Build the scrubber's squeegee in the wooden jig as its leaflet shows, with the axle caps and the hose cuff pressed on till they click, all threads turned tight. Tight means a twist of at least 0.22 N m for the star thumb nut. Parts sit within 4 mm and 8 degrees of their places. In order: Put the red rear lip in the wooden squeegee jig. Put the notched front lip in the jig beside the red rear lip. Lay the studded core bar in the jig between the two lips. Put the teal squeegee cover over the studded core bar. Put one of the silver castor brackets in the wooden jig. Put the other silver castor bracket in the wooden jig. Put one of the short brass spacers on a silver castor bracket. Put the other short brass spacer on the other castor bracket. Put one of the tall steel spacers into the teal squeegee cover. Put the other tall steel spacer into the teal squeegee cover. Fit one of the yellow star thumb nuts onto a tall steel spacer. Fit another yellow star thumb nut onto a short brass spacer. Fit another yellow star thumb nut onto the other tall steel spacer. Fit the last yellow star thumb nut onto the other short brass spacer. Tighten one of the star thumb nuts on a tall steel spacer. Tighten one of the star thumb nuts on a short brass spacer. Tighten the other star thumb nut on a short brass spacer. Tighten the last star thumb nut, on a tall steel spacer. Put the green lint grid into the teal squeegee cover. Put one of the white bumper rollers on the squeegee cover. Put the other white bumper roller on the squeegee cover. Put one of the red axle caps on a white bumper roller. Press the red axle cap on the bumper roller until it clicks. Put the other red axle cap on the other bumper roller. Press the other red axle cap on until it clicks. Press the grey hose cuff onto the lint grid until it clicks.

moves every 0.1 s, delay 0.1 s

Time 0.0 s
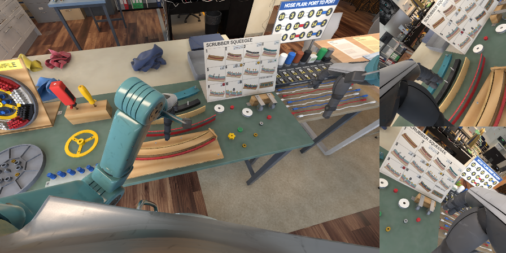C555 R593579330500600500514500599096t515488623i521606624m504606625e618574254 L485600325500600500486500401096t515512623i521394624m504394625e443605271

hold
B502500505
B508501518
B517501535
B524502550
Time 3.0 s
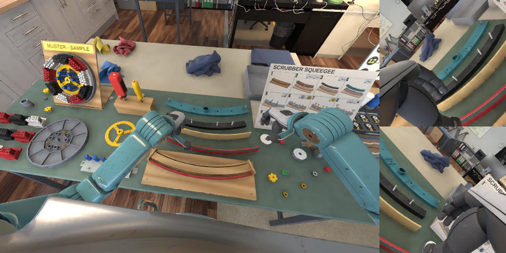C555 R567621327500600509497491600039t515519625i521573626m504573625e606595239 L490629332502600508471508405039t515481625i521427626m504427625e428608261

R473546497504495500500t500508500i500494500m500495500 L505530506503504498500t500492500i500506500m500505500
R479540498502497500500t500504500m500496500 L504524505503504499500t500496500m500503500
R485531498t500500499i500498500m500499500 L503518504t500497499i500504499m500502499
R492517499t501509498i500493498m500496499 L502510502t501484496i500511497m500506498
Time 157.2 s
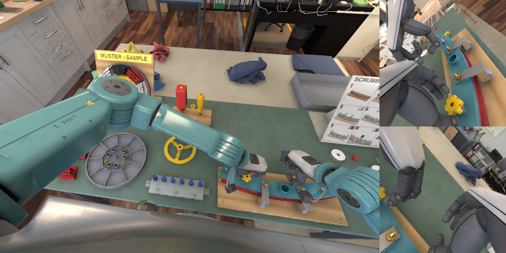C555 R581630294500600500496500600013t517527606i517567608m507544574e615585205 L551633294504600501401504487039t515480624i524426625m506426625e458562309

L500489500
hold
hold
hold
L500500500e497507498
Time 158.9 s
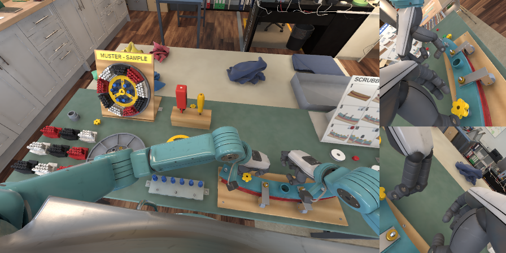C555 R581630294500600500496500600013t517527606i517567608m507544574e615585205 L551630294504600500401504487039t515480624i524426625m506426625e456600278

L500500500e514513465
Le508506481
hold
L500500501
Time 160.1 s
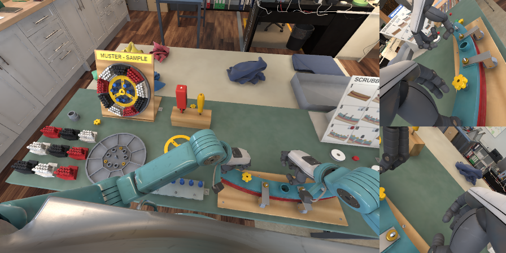C555 R581630294500600500495500600013t517527606i517567608m507544574e615585205 L532631299503600500408503461044t515483624i524424625m506424625e442608265

L444503514498476501500e460503485
L444504515498477501500
L444504514498477501500
L445503514498477501500
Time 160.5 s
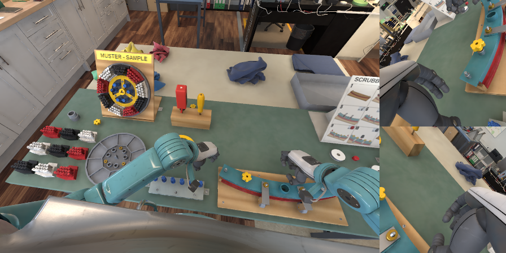C555 R581630294500600500495500600013t517527606i517567608m507544574e615585205 L508632304503600498427501432044t515483624i524424625m506424625e426608257

L445503514498476501500
L445504515498476501500
L445504517499477501500
L445503518499477500500
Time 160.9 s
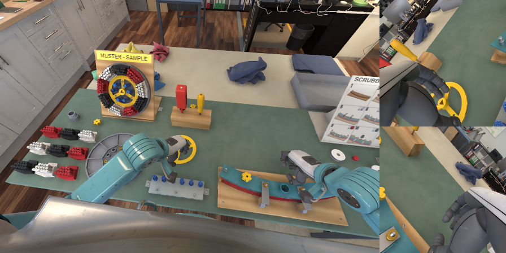C555 R581630294500600500495500600013t517527606i517567608m507544574e615585205 L484634311503600496455498411044t515483624i524424625m506424625e414607249

L446503519498477500500
L447504520498476500500
L447504522498476500500
L448503524499476500500
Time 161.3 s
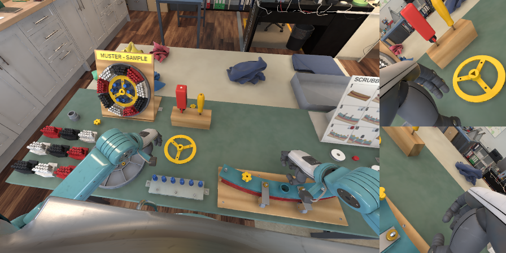C555 R581630294500600500495500600013t517527606i517567608m507544574e615585205 L461635319506600495488496401044t515483624i524424625m506424625e408604244

L448503525499477499500
L449503526499477499500
L450503527499477499500e497497510
L451503529499477500500
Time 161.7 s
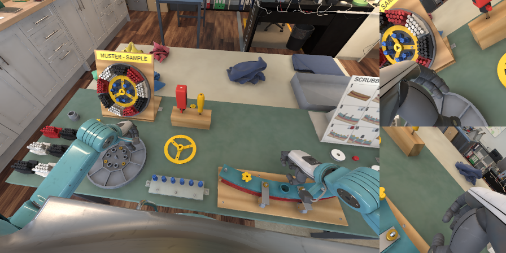C555 R581630294500600500496500600013t517527606i517567608m507544574e615585205 L439636330510599495522493403044t515483624i524424625m506424625e406603246

L451503530499477500500
L452503530500476499500
L452503530500476499500
L452503530500477499500
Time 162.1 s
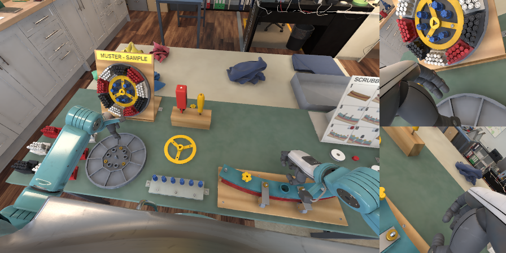C555 R581630294500600500496500600013t517527606i517567608m507544574e615585205 L418638343513599498554491416044t515483624i524424625m506424625e407602255

L452503530500476499500
L452504530500475499500
L453506530501473499500
L454509530501472499500
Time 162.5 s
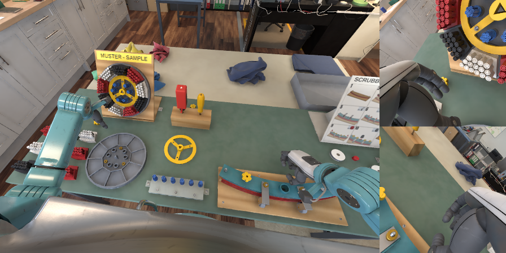C555 R581630294500600500496500600013t517527606i517567608m507544574e615585205 L398639356516599502580488441044t515483624i524424625m506424625e410599269

L462513525501480499500
L472517518501491500500
L484513510
L494506504
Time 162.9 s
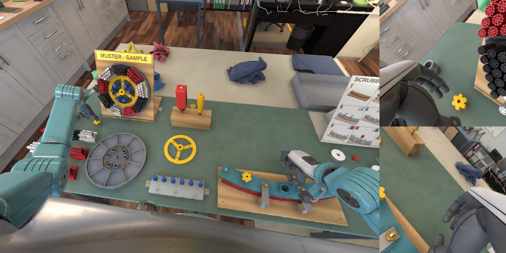C555 R581630294500600500496500600013t517527606i517567608m507544574e615585205 L383645365517598507592487462044t515483624i524424625m506424625e411593280

hold
L501500500
hold
L502504501501503503500
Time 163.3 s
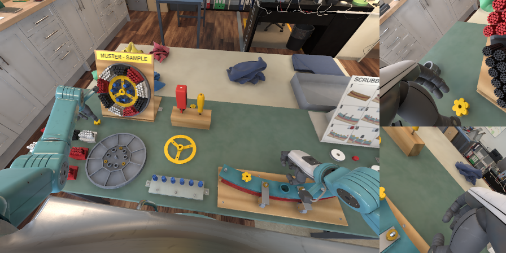C555 R581630294500600500496500600013t517527606i517567608m507544574e615585205 L382646365516598507592488462044t515483624i524424625m506424625e411594280

L503510503502506506500
L503516503502505506500
L502520502
L500521501
